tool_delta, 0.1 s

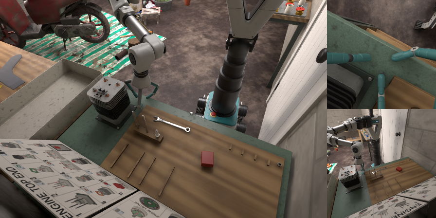R -158 675 588, -16 99 7, 83 17 -54, 46, tips 0 -29 168, 25 15 167, -26 14 168. Base. Camera 662, -6 78 62, 100 7 0

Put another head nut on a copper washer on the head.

R514497501500500500501t500500500i500500500m500500500 B500500500
